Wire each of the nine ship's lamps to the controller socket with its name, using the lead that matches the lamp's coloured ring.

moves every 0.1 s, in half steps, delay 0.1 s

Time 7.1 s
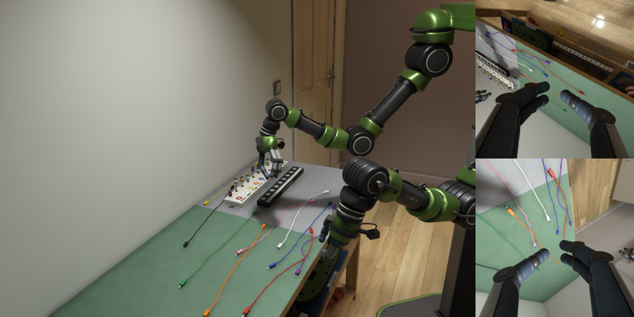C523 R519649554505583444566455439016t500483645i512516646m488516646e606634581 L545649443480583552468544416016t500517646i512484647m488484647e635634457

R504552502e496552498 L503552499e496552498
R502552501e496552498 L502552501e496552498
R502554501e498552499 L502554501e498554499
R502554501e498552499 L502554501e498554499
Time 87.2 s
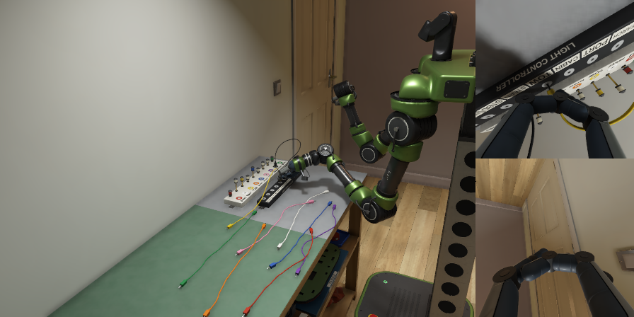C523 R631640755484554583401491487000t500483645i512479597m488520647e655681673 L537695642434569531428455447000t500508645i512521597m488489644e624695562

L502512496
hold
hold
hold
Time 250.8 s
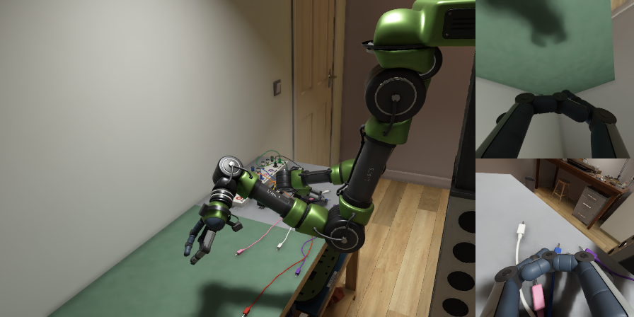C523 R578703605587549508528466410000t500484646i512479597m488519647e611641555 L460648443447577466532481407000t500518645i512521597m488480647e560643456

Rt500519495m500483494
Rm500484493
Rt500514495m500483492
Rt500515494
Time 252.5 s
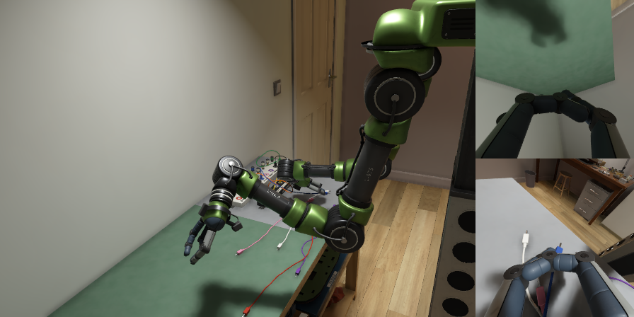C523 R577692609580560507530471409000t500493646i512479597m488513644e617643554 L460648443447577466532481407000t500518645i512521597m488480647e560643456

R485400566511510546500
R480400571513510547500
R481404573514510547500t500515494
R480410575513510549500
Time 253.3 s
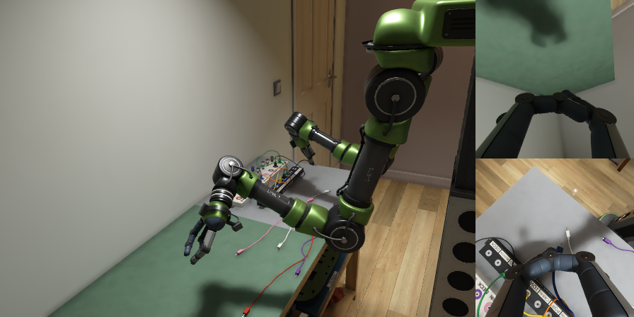C523 R568668635538592510527499404000t500494647i512479598m488513645e617642561 L460648443447577466532481407000t500518645i512521597m488480647e560643456

R469496612513510549500
R467496611513510549500
R467498611513510549500
R468500609513510551500
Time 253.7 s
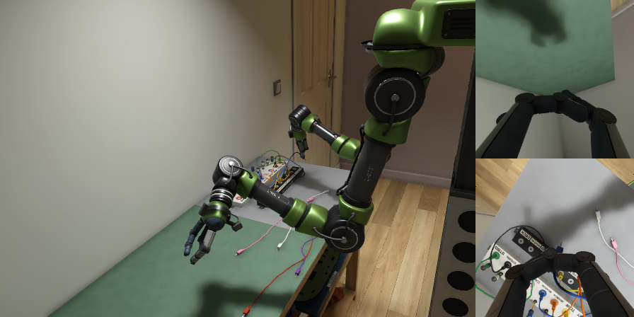C523 R562668654513598515519512403000t500494647i512479598m488513645e616640568 L460648443447577466532481407000t500518645i512521597m488480647e560643456

R470514606513510551500
R473530594513510551500
R482560567513510549500
R493584537513510549500
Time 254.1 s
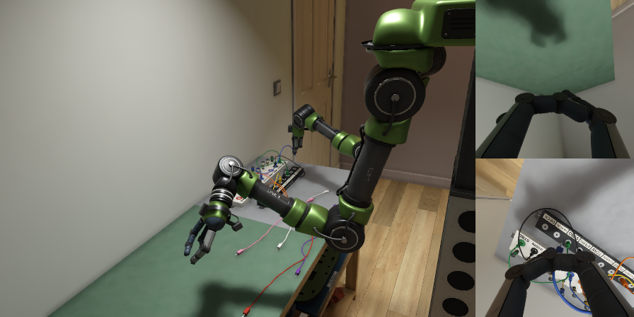C523 R557672670486597521508523403000t500494647i512479598m488513645e617638573 L460648443447577466532481407000t500518645i512521597m488480647e560643456

R501594512513510549500
R505588498512510548500
R505574494509508536500
R504560493504504522500 L501500498
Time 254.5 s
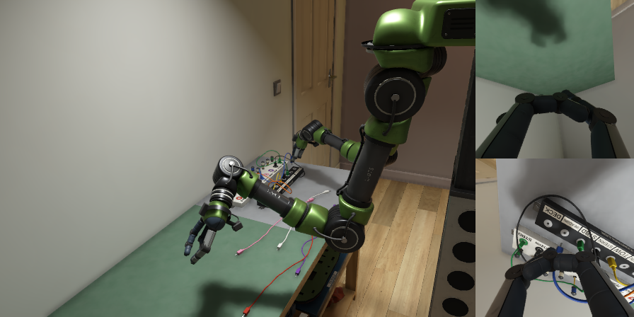C523 R556686672463589529496529404000t500494647i512479598m488513645e623642567 L460648443447577466532481407000t500518645i512521597m488480647e560643456

R502538496
R501520498
hold
hold
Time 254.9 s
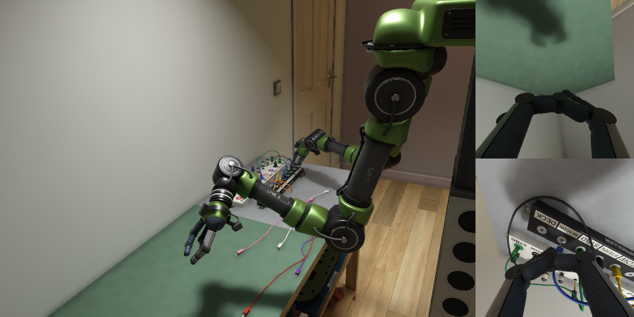C523 R556691672460587530494530405000t500494647i512479598m488513645e624642566 L460648443447577466532481407000t500518645i512521597m488480647e560643456

hold
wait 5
R504502497504500502500
R505504498505500503500
R503508499
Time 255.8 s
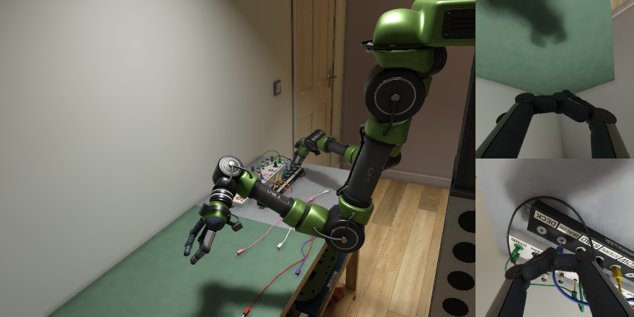C523 R556691672459586531494531405000t500494647i512479598m488513645e625642565 L460648443447577466532481407000t500518645i512521597m488480647e560643456

R497508501
R496508500
R494506499
R496506500
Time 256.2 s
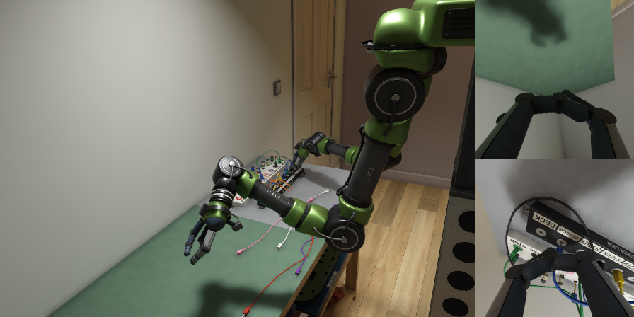C523 R556693672459586531494532405000t500494647i512479598m488513645e624642566 L460648443447577466532481407000t500518645i512521597m488480647e560643456

R500508500
R503512499
R504514497
hold
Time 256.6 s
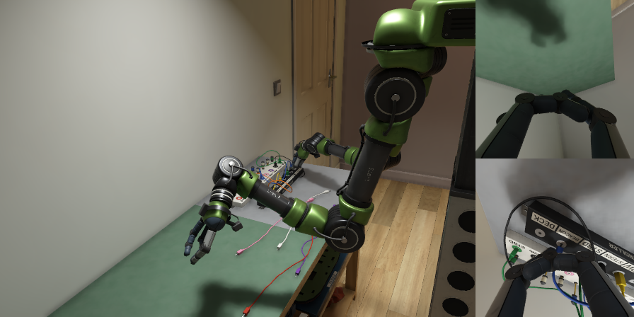C523 R556694672459585532494532405000t500494647i512479598m488513645e624642566 L460648443447577466532481407000t500518645i512521597m488480647e560643456

R501508498
hold
hold
R501510498
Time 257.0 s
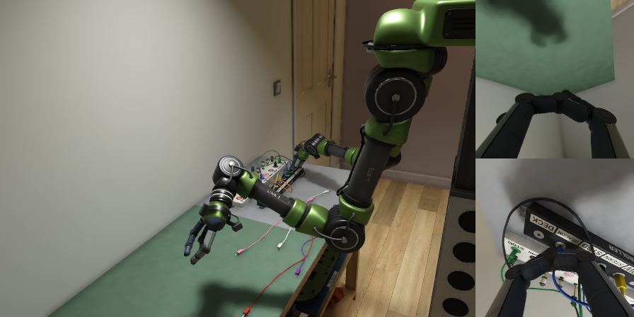C523 R556695672459585532494532406000t500494647i512479598m488513645e624642566 L460648443447577466532481407000t500518645i512521597m488480647e560643456

R501516498
R501520498
R503524499
R503526499
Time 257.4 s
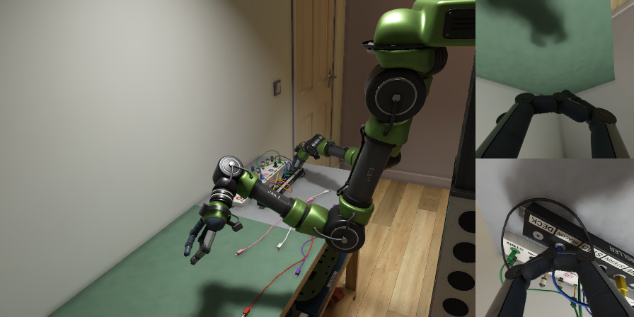C523 R556696672458585532494532406000t500494647i512479598m488513645e624642566 L460648443447577466532481407000t500518645i512521597m488480647e560643456

R503526499
R503526499
hold
hold
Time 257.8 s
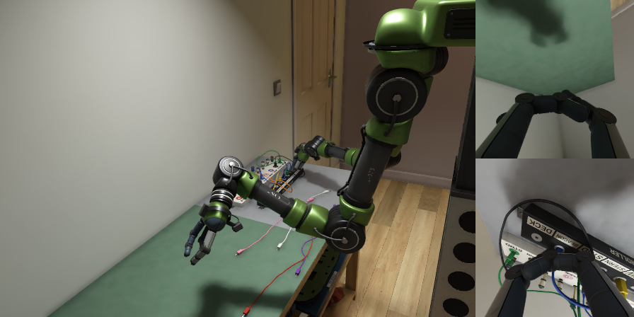C523 R555697672458585532494533406000t500494647i512479598m488513644e624642566 L460648442447577466532481407000t500518645i512521597m488480647e560643456

hold
R503512499
R503502499
R503496499
R503492499
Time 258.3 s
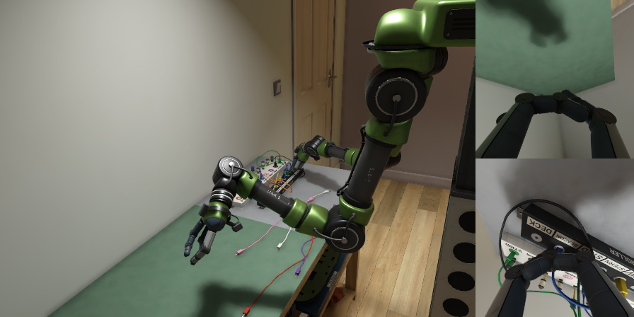C523 R555697672458585532494532406000t500494647i512479598m488513644e624642566 L460648443447577466532481407000t500518645i512521597m488480647e560643456

R503492499
hold
hold
hold
Rt500486501m500510500
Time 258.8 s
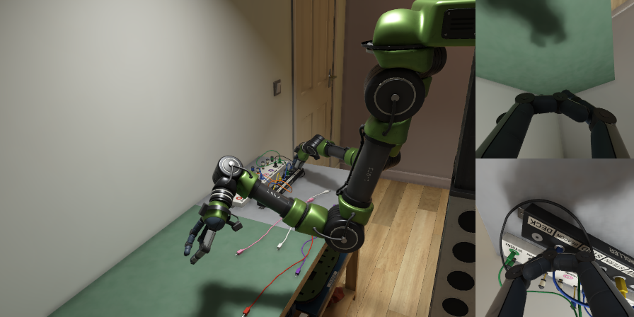C523 R556696672459586531494532405000t500494647i512479598m488513645e624642566 L460648443447577466532481407000t500518645i512521597m488480647e560643456

Rt500489499m500509499
Rt500491497m500508498
Rt500494499i500499500m500506500
Rt500498500m500500502
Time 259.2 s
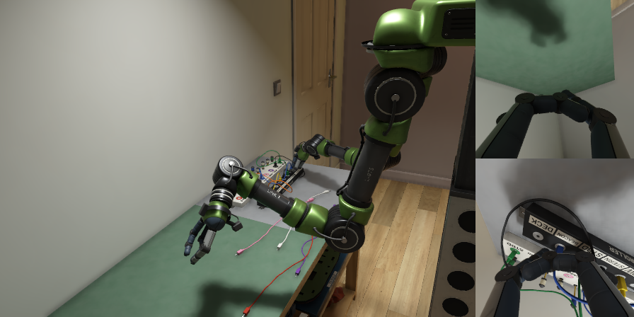C523 R556696672459585532494532405000t500483645i512479597m488522643e624642566 L460648443447577466532481407000t500518645i512521597m488480647e560643456

Rm500498503
Rt500501500
R501498498
hold
hold
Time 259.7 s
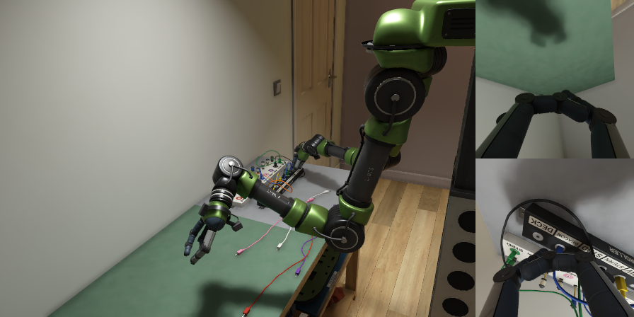C523 R556696672459586532494532405000t500483646i512478597m488520646e624642566 L460648443447577466532481407000t500518645i512521597m488480647e560643456

hold
R513486493
R522470487
R535444479496502503500
R540422478491504509500
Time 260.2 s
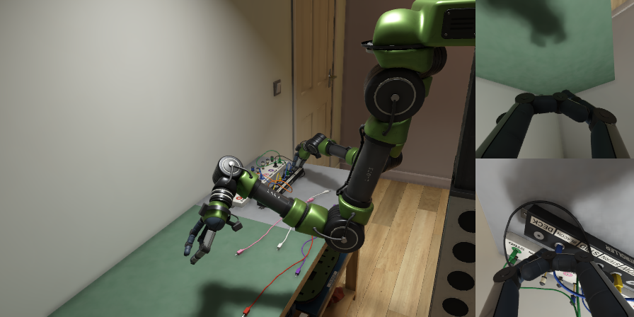C523 R559691670458586531493531405000t500483645i512478597m488520646e626643563 L460648443447577466532481407000t500518645i512521597m488480647e560643456

R538402479482506518500
R532394480472508524500
R520390479466510528500
R506396470461512530500
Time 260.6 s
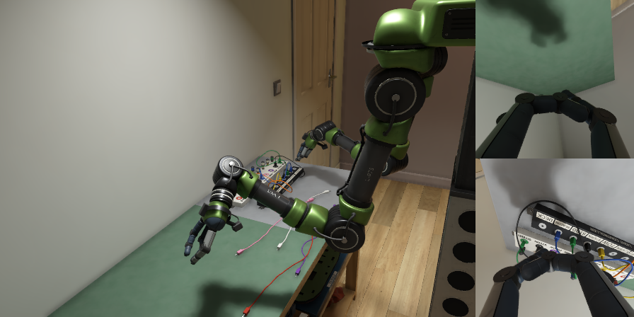C523 R564674667449583521485515402000t500483645i512478597m488520646e629643562 L460648443447577466532481407000t500518645i512521597m488480647e560643456

R487416449459512529500
R474442427459514529500
R461468409458514526500
R456486400459514524500
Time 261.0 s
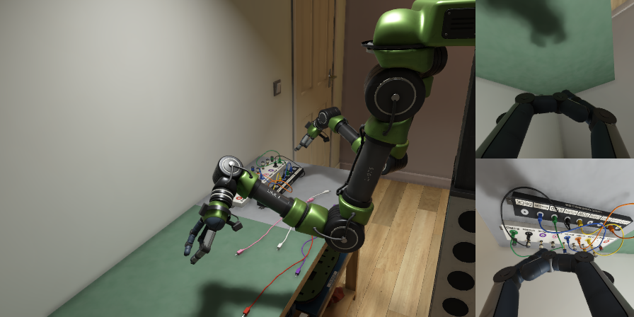C523 R560665657438578508478493403000t500483645i512478597m488520646e629644561 L460648443447577466532481407000t500518645i512521597m488480647e560643456

R452494395457514523500
R453500394456514521500
R451500393454514520500
R451502393455516518500
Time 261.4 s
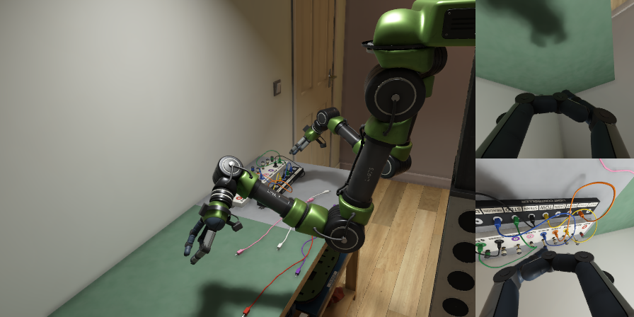C523 R551664639429570496472466410000t500483645i512478597m488520646e631644556 L460648443447577466532481407000t500518645i512521597m488480647e560643456

R451502393453516517500
R451500393454516515500
R450500390453516513500
R450500390453516510500
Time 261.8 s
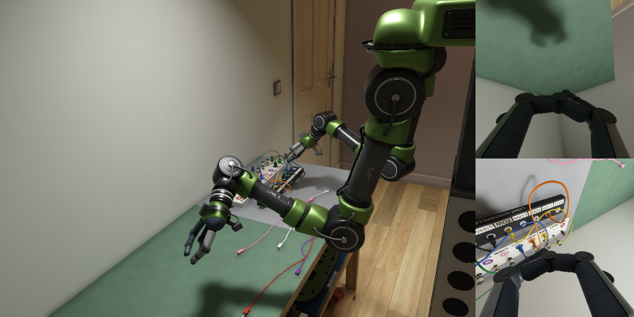C523 R543664621422561486468442425000t500483645i512478597m488520646e632645552 L460648443447577466532481407000t500518645i512521597m488480647e560643456

R448500389452516507500
R448500389452516507500
R449500387451514504500
R449500387452514503500
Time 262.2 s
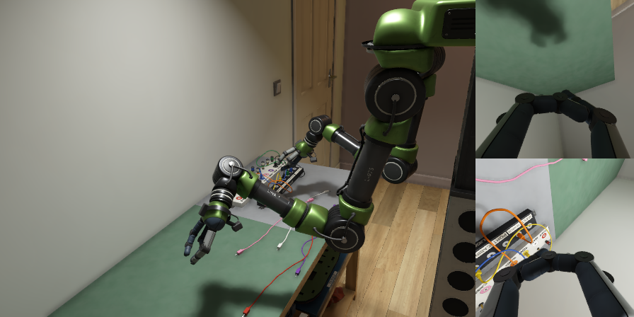C523 R534664603418553478465423447000t500483645i512478597m488520646e633645549 L460648443447577466532481407000t500518645i512521597m488480647e560643456

R450500386452514498500
R448500385453514496500
R448500385452514494500
R445500386451514491500
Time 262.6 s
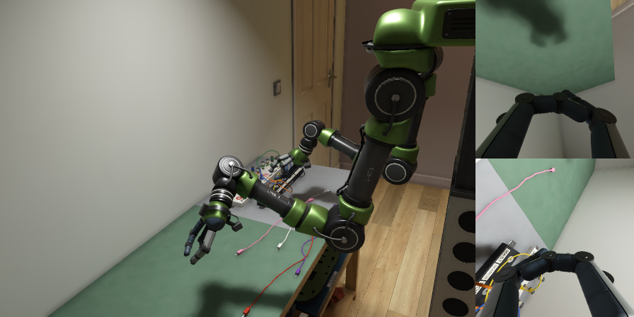C523 R525664584417547472460413472000t500483645i512478597m488520646e633645548 L460648443447577466532481407000t500518645i512521597m488480647e560643456

R445500386452514489500
R446500384453512487500
R445498383453512486500
R445500383453510483500
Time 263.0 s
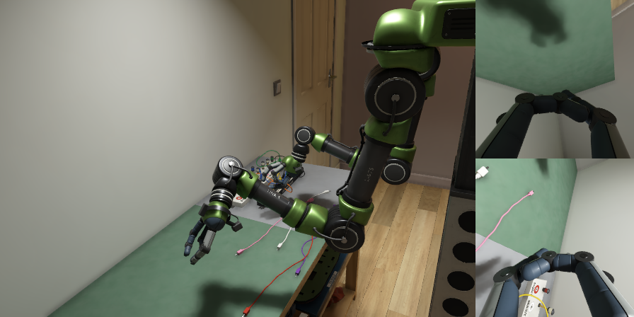C523 R515664565417545466453412500000t500483645i512478597m488520646e629645548 L460648443447577466532481407000t500518645i512521597m488480647e560643456

R447514386453510481500
R451530393455508478500
R454556403456508476500
R460578415457506474500
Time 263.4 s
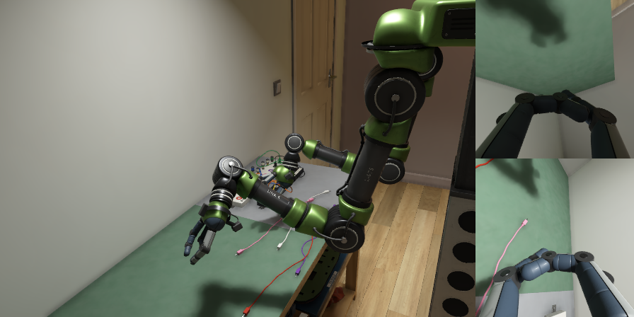C523 R506668547421545459443421524000t500483645i512478597m488520646e622644549 L460648443447577466532481407000t500518645i512521597m488480647e560643456

R464594424458506472500
R467598432459504470500
R470592445461502467500
R476584459463500466500
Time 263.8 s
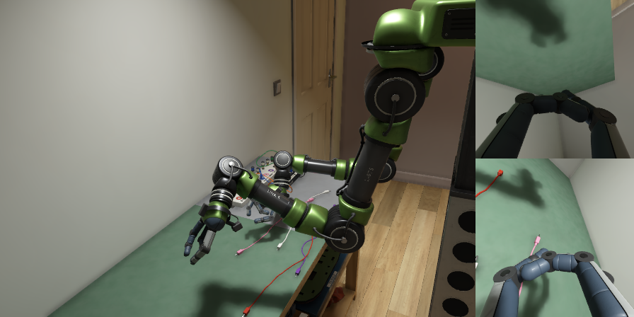C523 R500684535427547450432440543000t500483645i512478597m488520646e613642550 L460648443447577466532481407000t500518645i512521597m488480647e560643456

R480568472464500464500
R486554484468498466500
R491532491477498475500
R497516496
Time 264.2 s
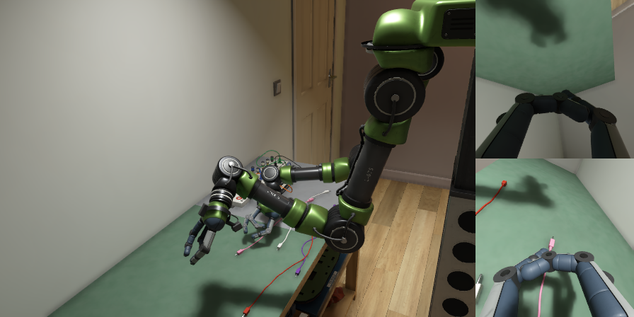C523 R497694531436550441423462551000t500483645i512478597m488520646e601637553 L460648443447577466532481407000t500518645i512521597m488480647e560643456

hold
hold
hold
hold
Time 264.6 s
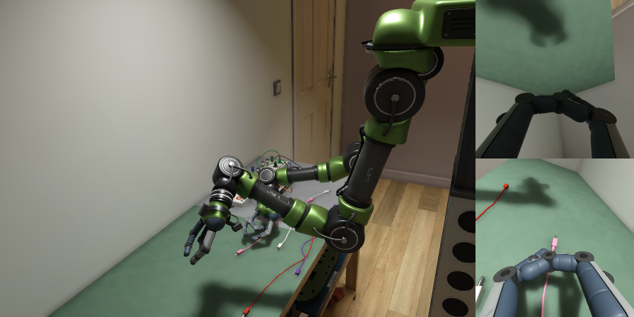C523 R497695530438550440422465552000t500483645i512478597m488520646e599636554 L460648443447577466532481407000t500518645i512521597m488480647e560643456

R481508479500498500500
R462518459500496500500
R455526451
R461530458500494500500
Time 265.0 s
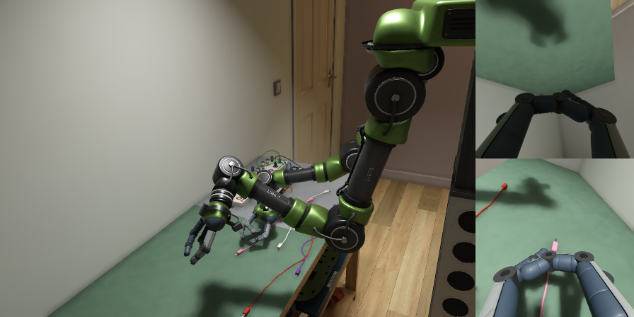C523 R493698526439550438421465551000t500483645i512478597m488520646e592633553 L460648443447577466532481407000t500518645i512521597m488480647e560643456

R476530472500494500500
R487528485500494500500
R498524495
R503520499
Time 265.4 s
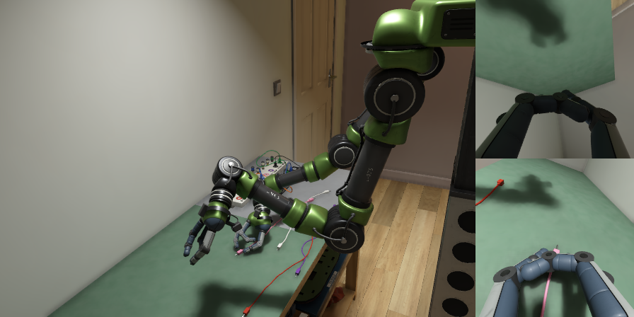C523 R489703522441550436419466548000t500483645i512478597m488520646e583627553 L460648443447577466532481407000t500518645i512521597m488480647e560643456

hold
R504508502t500499500
Rt500497501
Rt500495502
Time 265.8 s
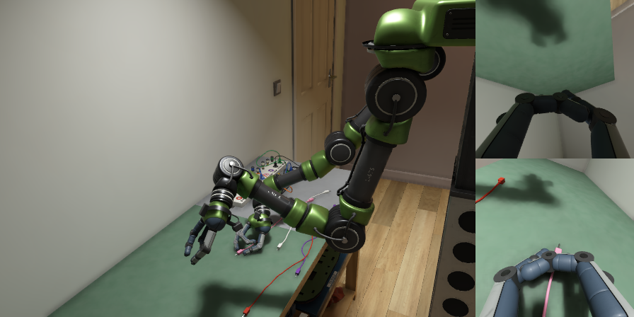C523 R489704522441549436419466548000t500484645i512478597m488520646e581625554 L461648443447577466532481407000t500518645i512521597m488480647e560643456

Rt500494503
Rt500492503
Rt500497501m500486497
Rt500516497m500484495
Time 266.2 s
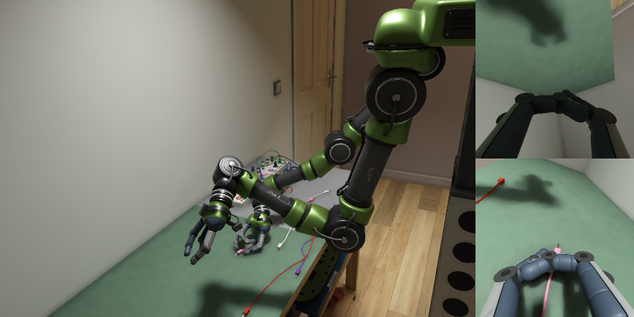C523 R489703522441549436419466548000t500483646i512478597m488517646e580625554 L460648443447577466532481407000t500518645i512521597m488480647e560643456

Rt500518495m500484494
Rm500486494
Rt500513495m500484493
Rt500514495
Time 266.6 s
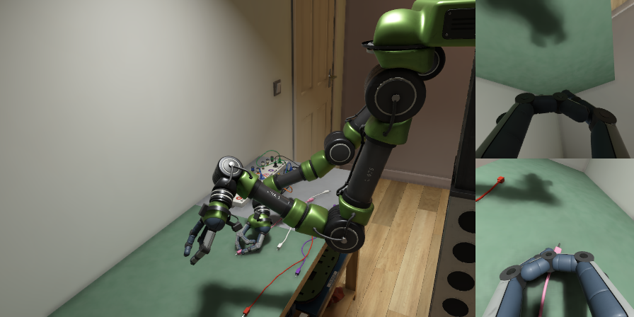C523 R489704522441549436419465548000t500491645i512478597m488511643e581625554 L460648443447577466532481407000t500518645i512521597m488480647e560643456

Rt500515495
hold
hold
hold
R502484501
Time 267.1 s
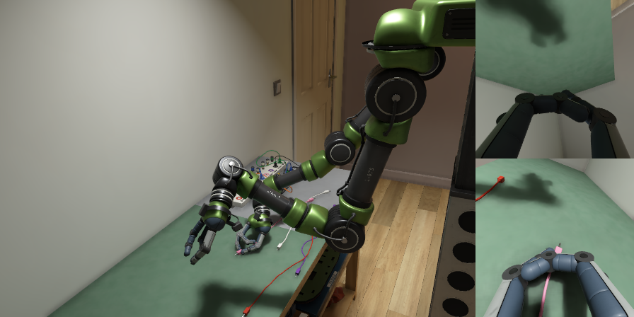C523 R489704522441549436419465548000t500492646i512478597m488511644e581625554 L460648443447577466532481407000t500518645i512521597m488480647e560643456

R502462501
R500430500
R504412500
R507426499
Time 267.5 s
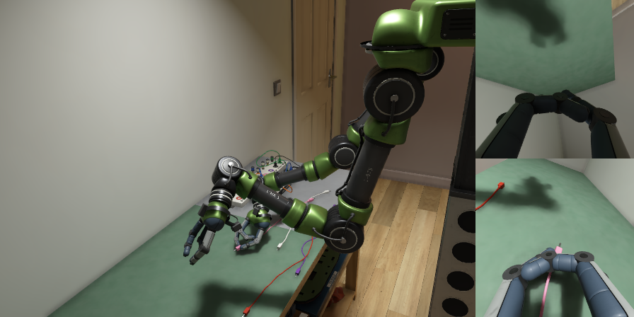C523 R488696522441550437419466548000t500492646i512478597m488512644e587630553 L460648443447577466532481407000t500518645i512521597m488480647e560643456

Rm500483493
hold
hold
hold
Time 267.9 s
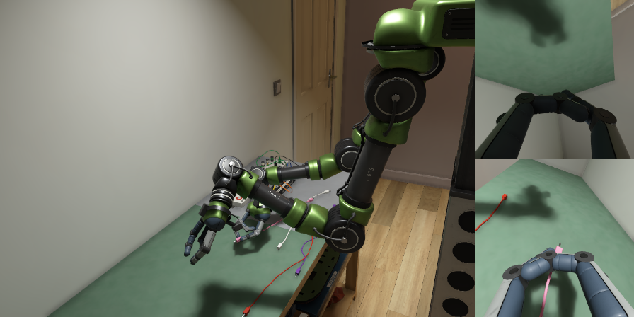C523 R489690522441550437419466548000t500493646i512478597m488512645e590632552 L460648443447577466532481407000t500518645i512521597m488480647e560643456

hold
B500496500
B500484500
B500469500
